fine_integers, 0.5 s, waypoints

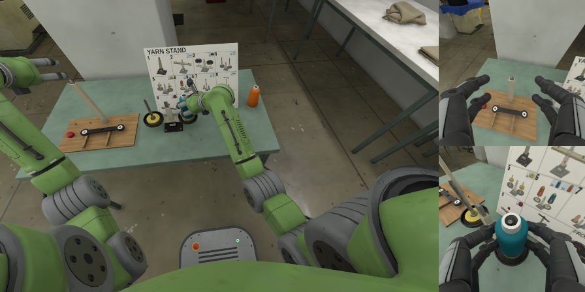R 659 68 138, 60 51 -61, 64 -77 -1, 38, tips 18 -27 145, 18 27 146, -18 29 146, -18 -30 146. L 623 468 348, 83 17 -53, 20 -98 0, 76, tips 19 46 146, 18 -46 146, -18 -46 147, -18 46 147. Base. Camera 102 -7 662, 53 -7 -85, -12 -99 0
65938,6846,13755,-24185,-8760,-11864,3828,1840,-2697,14531,1842,2732,14596,-1842,2906,14588,-1842,-2993,14581,62283,46839,34780,-26503,-2744,-14675,7618,1885,4629,14628,1842,-4589,14635,-1842,-4579,14663,-1842,4561,14664,0,0,0

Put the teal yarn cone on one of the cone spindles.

65943,6307,13300,-23729,-8289,-11925,2351,1840,-898,14031,1842,-163,13501,-1842,-193,13487,-1842,107,13480,62291,46830,34778,-26501,-2741,-14674,7628,1883,4644,14627,1842,-4620,14635,-1842,-4611,14663,-1842,4506,14656,2,4,1
